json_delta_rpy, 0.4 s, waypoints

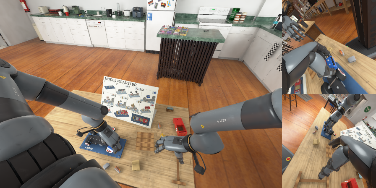R 386 99 174, -1 -1 -100, -16 99 0, 96, tips 17 -13 122, 29 106 123, 6 107 125, -18 107 121. L 262 366 105, 0 1 -100, -13 99 1, 39, tips 17 -17 123, 26 -72 124, 6 -72 125, -13 -42 56. Base. Head 38 41. Camera 117 53 758, 59 47 -66, 62 -79 0

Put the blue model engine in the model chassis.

{"right": {"position": {"x": 0.2, "y": 6.7, "z": 1.9}, "rotation": {"roll": 0.2, "pitch": -0.1, "yaw": 0.6}, "thumb": {"thumb_x": 0.0, "thumb_y": 0.1, "thumb_z": 0.0}, "index": {"index_x": 0.0, "index_y": -0.1, "index_z": 0.0}, "middle": {"middle_x": 0.0, "middle_y": -0.1, "middle_z": 0.0}, "ring": {"ring_x": 0.0, "ring_y": -0.1, "ring_z": 0.0}}, "left": {"position": {"x": -11.7, "y": 116.4, "z": 3.3}, "rotation": {"roll": 0.0, "pitch": -0.1, "yaw": 13.0}, "grip": 0.25, "thumb": {"thumb_x": 1.5, "thumb_y": -19.7, "thumb_z": -3.9}, "index": {"index_x": -0.9, "index_y": 10.4, "index_z": -2.1}, "middle": {"middle_x": 0.0, "middle_y": 10.6, "middle_z": -3.1}, "ring": {"ring_x": 0.1, "ring_y": 0.0, "ring_z": -0.1}}}
